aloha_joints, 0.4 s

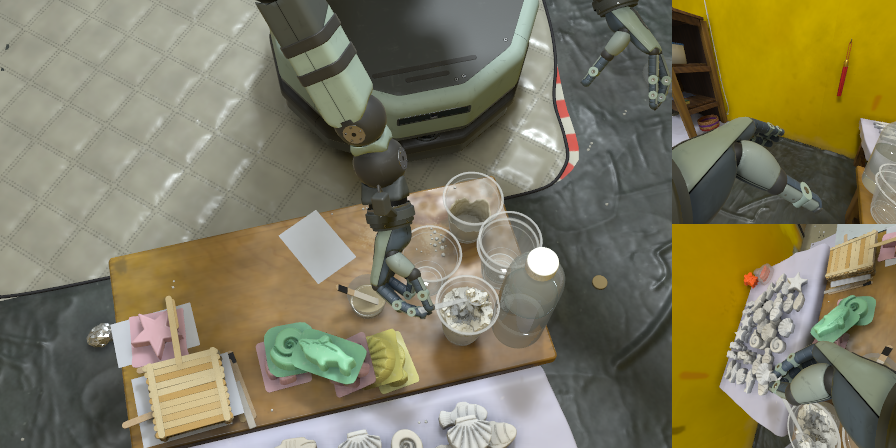R joints 93 15 33 70 9 32 93, 722 -152 485, 84 51 -17, 27 -67 -69, 0, tips 13 34 104, 20 44 105, 4 43 105, -9 36 47. L joints 111 22 14 133 10 86 47, 474 201 518, 64 -46 -62, -64 -76 -10, 81, tips 13 10 103, 18 -89 104, 3 -89 105, -11 -90 102. Torso joints 375. Camera 1129 -320 1617, -44 6 -90, 21 98 -3
[1.941, 0.377, 0.243, 2.319, 0.172, 1.492, 0.818, 1.00, 0.013, 0.010, 0.103, 0.018, -0.089, 0.104, 0.003, -0.089, 0.105, -0.011, -0.090, 0.102, 1.627, 0.260, 0.582, 1.222, 0.163, 0.552, 1.615, 0.00, 0.013, 0.034, 0.104, 0.020, 0.044, 0.105, 0.004, 0.043, 0.105, -0.009, 0.036, 0.047, 0.375]

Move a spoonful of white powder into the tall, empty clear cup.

[1.942, 0.376, 0.242, 2.319, 0.172, 1.493, 0.818, 1.00, 0.013, 0.010, 0.103, 0.018, -0.089, 0.104, 0.003, -0.089, 0.105, -0.011, -0.090, 0.102, 1.539, 0.367, 0.644, 1.119, -0.010, 0.314, 1.678, 0.00, 0.015, 0.048, 0.098, 0.019, 0.040, 0.103, 0.004, 0.036, 0.101, -0.009, 0.036, 0.047, 0.375]
